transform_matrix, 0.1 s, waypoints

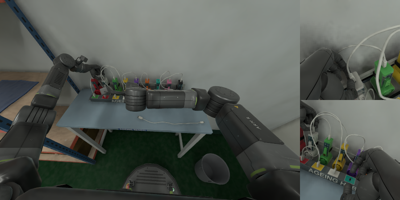R 451 151 187, 23 37 -90, 97 0 24, 12, tips 18 27 107, 18 66 107, 6 43 74, -10 40 66, -21 39 60. L 644 365 152, -1 -40 -92, -100 8 -3, 1, tips 18 -36 106, 19 -57 108, 6 -45 63, -10 -43 55, -22 -42 51. Base. Camera 90 6 581, 65 4 -76, 5 -100 0
right matrix: -0.093 0.970 0.225 0.451 0.928 0.002 0.373 0.151 0.362 0.244 -0.900 0.187; gripper: 0.012; thumb: 0.018 0.027 0.107; index: 0.018 0.066 0.107; middle: 0.006 0.043 0.074; ring: -0.010 0.040 0.066; little: -0.021 0.039 0.060
left matrix: -0.089 -0.996 -0.006 0.644 -0.913 0.084 -0.398 0.365 0.397 -0.030 -0.917 0.152; gripper: 0.001; thumb: 0.018 -0.036 0.106; index: 0.019 -0.057 0.108; middle: 0.006 -0.045 0.063; ring: -0.010 -0.043 0.055; little: -0.022 -0.042 0.051
base: 0.000 0.000 0.000

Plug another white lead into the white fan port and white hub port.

right matrix: -0.092 0.970 0.225 0.453 0.928 0.002 0.373 0.150 0.362 0.243 -0.900 0.187; thumb: 0.018 0.028 0.107; index: 0.018 0.066 0.108
left matrix: -0.087 -0.996 -0.017 0.643 -0.916 0.086 -0.392 0.362 0.392 -0.019 -0.920 0.145; gripper: 0.000; thumb: 0.020 -0.054 0.095; index: 0.022 -0.038 0.096; ring: -0.011 -0.043 0.056; little: -0.021 -0.041 0.051
base: 0.000 0.001 0.000
